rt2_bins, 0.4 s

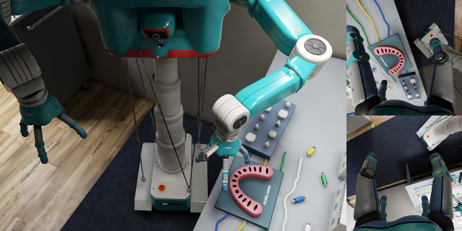R 556 -219 405, 0 0 -100, 0 100 0, 126, tips 0 -73 123, 72 0 123, 0 72 123, -72 0 123. L 498 208 216, 0 0 -100, 0 -100 0, 126, tips 0 71 123, 96 0 108, 0 -71 123, -96 0 108. Base. Camera 982 115 988, -64 -6 -76, -6 100 -3

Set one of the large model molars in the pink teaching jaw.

0 128 128 128 128 128 128 0 128 128 128 128 128 128 128 128 128 128 128 128 105 143 124 128 129 112 62 128 120 128 128 128 128 128 139 128 128 128 128 128 128 128
